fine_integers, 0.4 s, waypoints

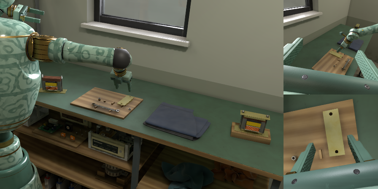R 473 -467 114, 43 -4 -90, -10 -100 0, 68. L 399 -11 472, 38 -91 -18, -92 -35 -15, 110. Base. Camera -1065 -927 815, 89 20 -42, 25 -97 7
47298,-46694,11384,30411,-1489,6829,6766,39897,-1104,47175,15915,-12475,14718,11000,0,0,0

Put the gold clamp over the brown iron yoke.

48358,-47396,9153,30252,-1859,6765,6766,39976,-1082,47137,15911,-12473,14717,11000,9,-4,-1
